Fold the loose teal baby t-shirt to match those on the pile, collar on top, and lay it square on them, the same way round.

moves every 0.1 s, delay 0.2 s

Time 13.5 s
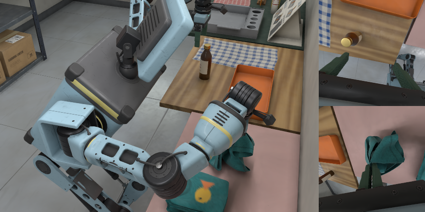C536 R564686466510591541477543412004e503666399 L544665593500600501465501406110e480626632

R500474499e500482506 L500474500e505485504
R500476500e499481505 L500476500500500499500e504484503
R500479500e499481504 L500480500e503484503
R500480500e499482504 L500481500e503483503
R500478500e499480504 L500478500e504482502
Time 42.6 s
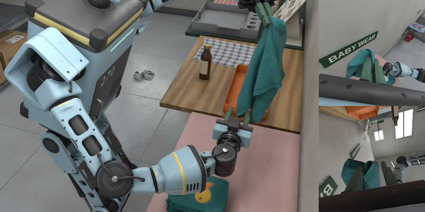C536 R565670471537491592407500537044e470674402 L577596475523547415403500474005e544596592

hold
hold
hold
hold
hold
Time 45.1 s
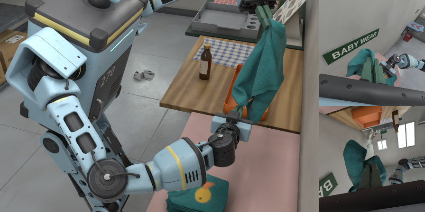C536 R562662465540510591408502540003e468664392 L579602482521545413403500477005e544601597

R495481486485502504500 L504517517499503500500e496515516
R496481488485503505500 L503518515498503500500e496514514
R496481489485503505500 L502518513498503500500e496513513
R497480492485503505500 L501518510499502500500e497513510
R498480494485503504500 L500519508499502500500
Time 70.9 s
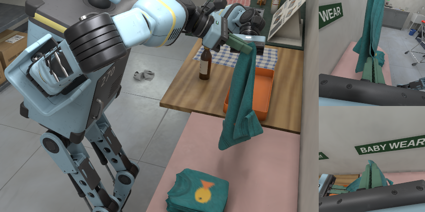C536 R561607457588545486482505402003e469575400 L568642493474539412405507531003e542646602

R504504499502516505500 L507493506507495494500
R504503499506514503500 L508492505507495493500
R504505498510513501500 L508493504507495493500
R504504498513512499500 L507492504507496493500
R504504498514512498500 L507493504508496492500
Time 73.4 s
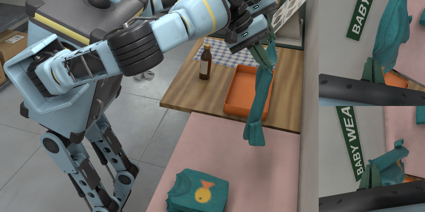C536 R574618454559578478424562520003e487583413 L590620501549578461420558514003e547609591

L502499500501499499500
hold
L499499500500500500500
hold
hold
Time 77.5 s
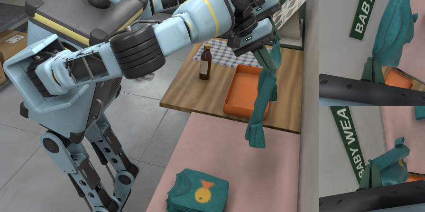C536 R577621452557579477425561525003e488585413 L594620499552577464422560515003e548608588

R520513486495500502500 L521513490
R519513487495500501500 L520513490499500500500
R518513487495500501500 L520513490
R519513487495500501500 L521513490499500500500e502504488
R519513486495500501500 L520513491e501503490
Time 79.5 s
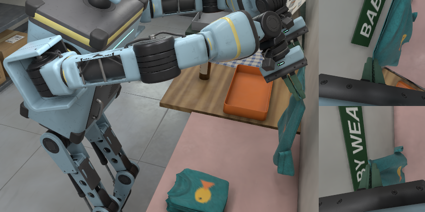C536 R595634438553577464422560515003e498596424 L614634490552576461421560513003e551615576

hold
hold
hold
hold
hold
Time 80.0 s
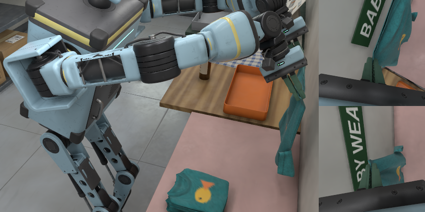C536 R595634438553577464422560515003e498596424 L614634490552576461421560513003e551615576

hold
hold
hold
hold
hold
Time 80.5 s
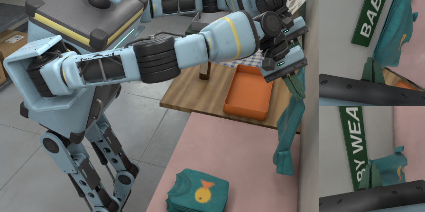C536 R595634438553577464422560515003e498596424 L614634490552576461421560513003e551615576

hold
hold
hold
hold
hold
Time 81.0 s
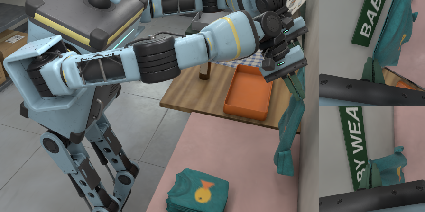C536 R595634438553577464422560515003e498596424 L614634490552576461421560513003e551615576

hold
hold
hold
hold
hold
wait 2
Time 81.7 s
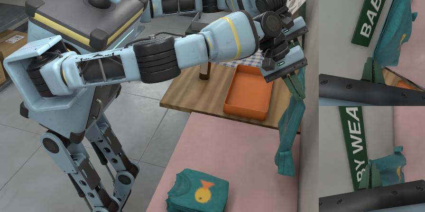C536 R595634438553577464422560515003e498596424 L614634490552576461421560513003e551615576

hold
hold
hold
R503505495 L503506495
R506512489 L506512490
R507520485 L506519487
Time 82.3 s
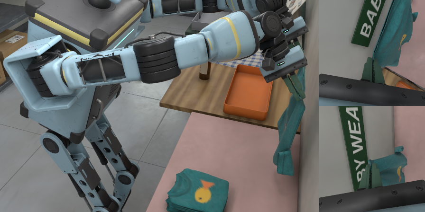C536 R595634438553577464422560515003e498596424 L614634490552576461421560513003e551615576

R505523486 L505523488
R499525493 L500525494
R493525502 L494525502
R487525509 L487524509501500500500
R482524511 L482525512
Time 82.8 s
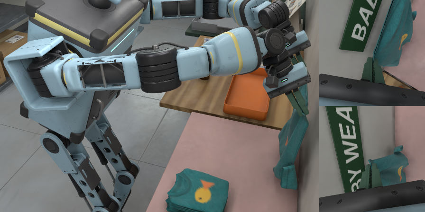C536 R598644432552577464422560515003e499601420 L616644484552576462421560513003e552620571

R478524512 L479524514501500500500
R477525513 L477524514e497508523
R477524513 L477524514501500500500
R478523513 L479523513501500500500
R480523512 L480524513502500500500
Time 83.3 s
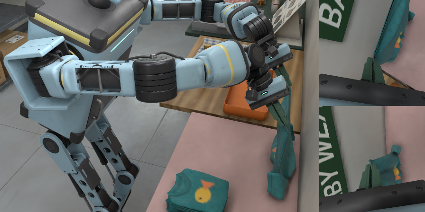C536 R588658439553577464422561514003e497604415 L606658491552577463421560514003e551626582

R481523512 L480523513
R480523512501500500500e500504498 L480523512
R480523512 L480523513501500500500
R480522513501500500500 L479523513
R479522512 L480522512
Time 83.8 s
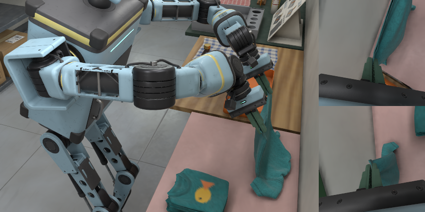C536 R577671446553577464422561515003e496607412 L595670498553577464422560515003e548632592

R479522512501500500500 L480522512501500499500
R479522512 L479521512
R479522511 L478522512501500500500
R479521511501500500500 L479522511e495506510
R478522510 L478522510501500500500e495506508
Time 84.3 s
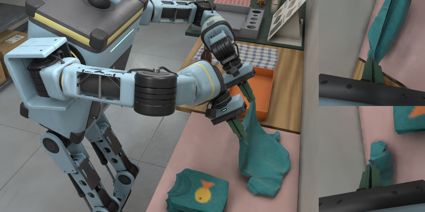C536 R565683452553577466422561516003e497611412 L584683505554577466422561516003e545638600

R478522509501501501500 L478521509502501500500
R478522509 L478522509
R478522509501500501500 L478522509501500501500
R477522509 L477522509501500501500
R477522508502500500500 L477521509501500501500
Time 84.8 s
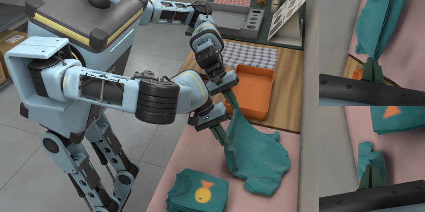C536 R553695458553578466422560517003e498618413 L572695510553578467422561518003e542643604

R477521508e502512504 L477521509501500501500
R477521508501500501500 L477521509
R477520509501500501500 L477521509502500500500
R476520509501501501500 L476520509
R476519509501501501500 L475519508501500501500
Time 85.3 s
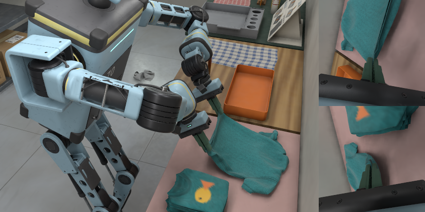C536 R541707462553579469422559518003e499625414 L559706515552579468421559519003e538650608

R475519509501500502500 L475518509501500502500
R475518509501500502500 L475518510501501502500e494508504
R475517509501500502500 L476517509501501502500e494507504
R479513507 L480513507e494508503
R486509505500501501500 L485509505500500501500e495506502
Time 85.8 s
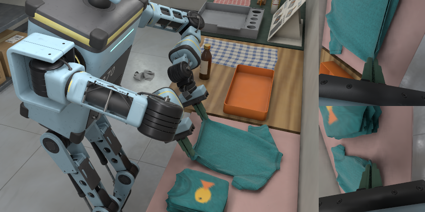C536 R527717468550581470420557520003e500635417 L546717520550581470420557521003e534656610

R492505503 L492505503
L498501501
hold
hold
hold
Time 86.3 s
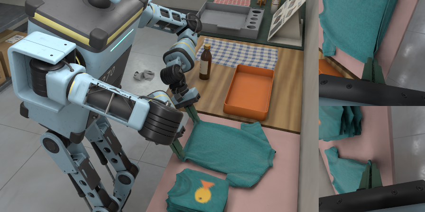C536 R520721470549582470420556521003e500640420 L539721522549582470419556521003e532658611

R500499500500500500533 L499499501500500500533
R499498500 L498498501
R499498500
L500499500
hold
R500500500
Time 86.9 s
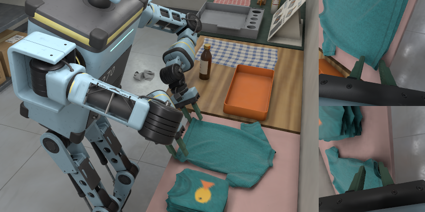C536 R520721470549582470420556521036e500639420 L539721522549582470419556521036e532658611

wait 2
R497490501 L497491501500500500514
R495481502500499501500 L496481501500499501500
R496481502500494503500 L499478500500494503500
R498486500500489506500 L503480498499489505500
R499489499500486507500 L509482494499487507500
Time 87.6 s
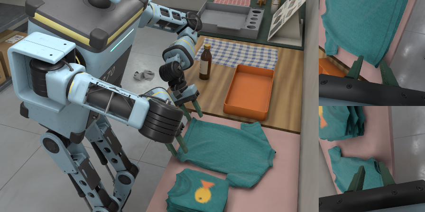C536 R519717470549582470419555520036e500637419 L538717523548582470419555520049e532657612

R500490499500485508500 L514483492499485508500
R499492499500485508500e496478488 L518485489498485508500
R499493499500485508500 L520487487498485508500
R500494499500485508500 L523488486499485508500e513493480
R500495499501485508500 L524490484499485508500
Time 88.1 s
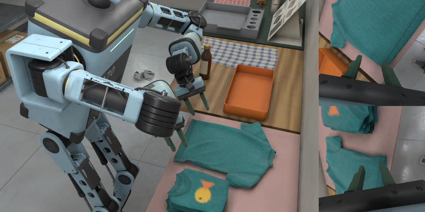C536 R518710470544588482410544498036e499626413 L543707519544587479410544498050e537655605

R499497499501485508500 L524493483499485508500
R499498499500485508500 L522495484498485508500
R500499499499484508500 L521496483497485507500
R500499500498484507500e498487499 L520498482497485506500
R500500500498484505500 L520500478497485505500
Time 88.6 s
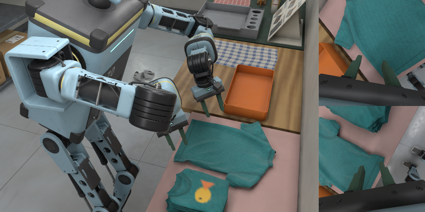C536 R518708470534594493409531472036e495618407 L556702511534593488409529470050e542653594

R499500501497484504500 L520500473496485504500
R498501500496484503500 L520500468495485504500
R499501500496484503500 L519499464494484503500
R499501500496484504500e503490508 L517500461495484503500
R499501500496484504500 L515500458495485504500e501499458
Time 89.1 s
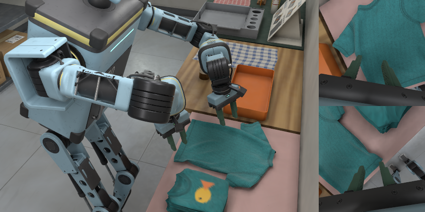C536 R517708470526597497420520444036e495613408 L567701497528596490420517443050e545655579

R499501501496484503500 L511500458495485504500
R499501501496484503500 L508499458495484503500
R499502500496484503500 L502499460494485503500
R499502500496485503500 L497500462494486503500
R499502500497488503500 L492505463495488503500
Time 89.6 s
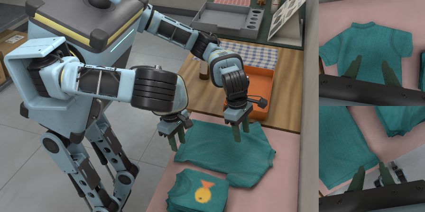C536 R517709470520598497440510421036e497609412 L574702475523597489440506421050e544655556

R500503499498490502500 L490508464495491502500
R500504499498491501500 L488513463495493501500
R500505499497492501500 L487517463495493501500e484502469
R499504499498494501500 L489515470496494501500
R499503499499496500500e500504498 L492511478497496501500
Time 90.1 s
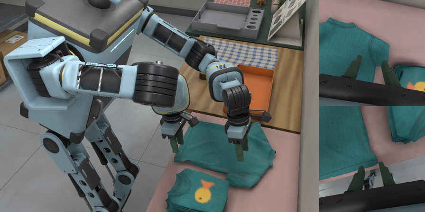C536 R517710470517598496460503409036e498607414 L570705454521597484457495410050e538657537

R500502499499498500500e500505497 L496507488
hold
hold
hold
R500504499 L500505499501500500495
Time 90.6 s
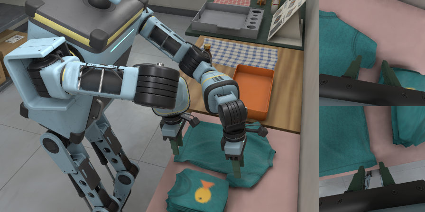C536 R517712469517598494466500406036e498609414 L566710444521596482464490407050e533657528

R501508498 L501510497502499499500
R503514497e500517494 L501516495503499499500
R503517497e499525491 L502520496503499499500
R502520498e500525495 L501522497503499499500
R501520499501499500500e499524495 L500520499502499499500
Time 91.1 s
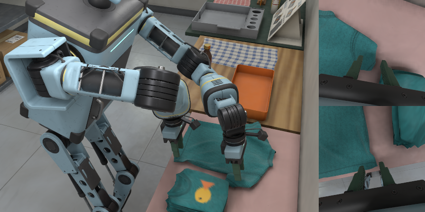C536 R517715469517598494466500406036e498613413 L567714443522596485464493407045e530657525

R501517500e498522495 L500516499
R500513500500500500500e498518496 L500514500500500499500
Re498511498
R499503500 L500504501
R500503500
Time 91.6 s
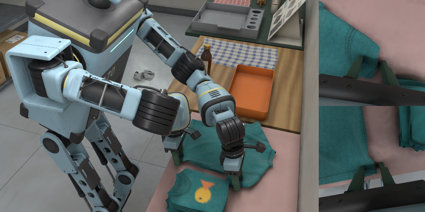C536 R518724468516599495467500406036e498625411 L567724442523596488465496406045e525658519

hold
hold
R500502500500500500483 L500503500500500501478
L500502500
R500501499
R499501498499500501497
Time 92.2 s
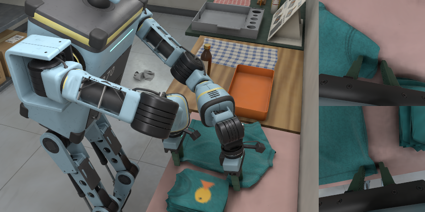C536 R518724469517598495467501406029e497626410 L567724442524596488465497406044e525658519

L500501500499500500497
hold
hold
hold
R500501499500500500492 L500501500500500501490
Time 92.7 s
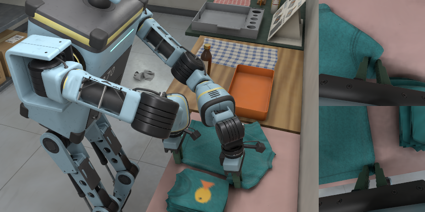C536 R518724468516599495467501406016e497626410 L567724443524596487465496406020e525658520

R500501499500500500492 L500501500500500501490
R500501500500501500495 L500501499500500500495
L500501499500500500495
hold
R499501499
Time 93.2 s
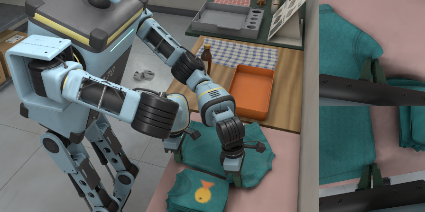C536 R518724468517598495466501406003e497626410 L567724442523596488465496406004e525658519

hold
L499501500500500500490
hold
hold
L500501500
hold
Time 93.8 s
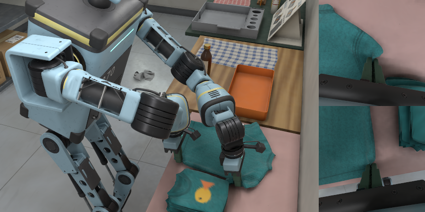C536 R518724468517598495466501406003e497626410 L567724442523596488465496406004e525658519

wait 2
Re499504499
Re494516492
R500501500e490526487
Re488529487
Re488529489
Re487529491
R499500500499500500500e489525494 L500499500
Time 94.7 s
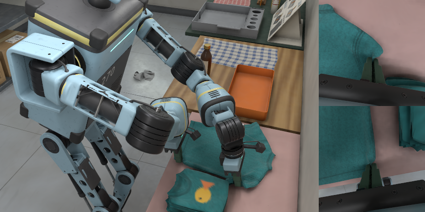C536 R518724468516599495466501406003e493635405 L567724442523596488465496406004e525658519

R500498501497500501500e497513502 L501495501498500501500
R500496503495500502500 L502490503496501502500
R501493505492501503500 L502486507493502503500
R502492505490502504500 L502484509492502503500
R502492506490502504500 L504484510492502503500
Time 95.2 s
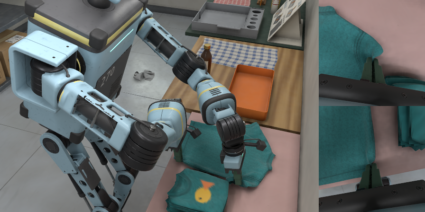C536 R518723469515598491466496406003e490644404 L567721443522596485465493407004e527659522

R502493506490502503500 L504486510491503503500
R502494506490502503500 L504488512491503504500
R502494507490502504500 L505489514490503504500
R503495508489502504500 L507490516490503504500
R503496509489502504500 L507492518490502504500
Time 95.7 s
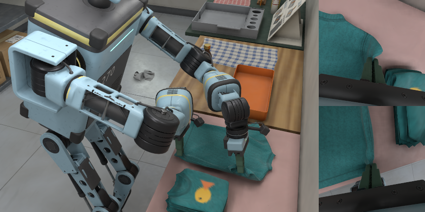C536 R519719472508596472463477410003e498641417 L569713448515594469461476411004e535663538

R503497508490502504500 L507494519490502504500e506507533
R502499507490502504500 L506498518490503503500
R502500507490501503500 L506501518490503503500
R503501507491501503500 L507503518491503504500
R502502507491502503500 L507506518491503504500
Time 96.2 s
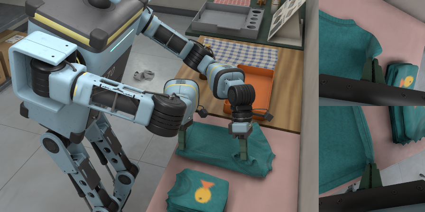C536 R520717476499589454462457418003e504642432 L573710458508587451459458419004e538667556

R502503507491502503500 L507508517491502503500
R502503506491501503500 L506509516491502503500
R502503506491501503500 L505511515492502503500
R502504506492502503500 L505513514493502503500
R502505505492502503500 L505514511493502502500
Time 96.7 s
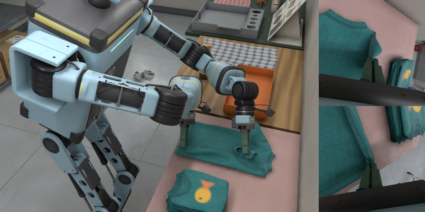C536 R522718480493579439463441428003e505644446 L576713468499577436458442430004e536673568

R502504503494501502500 L504512509494501502500
R501503503496500501500e497509510 L502509506496501501500
L501504502
hold
hold
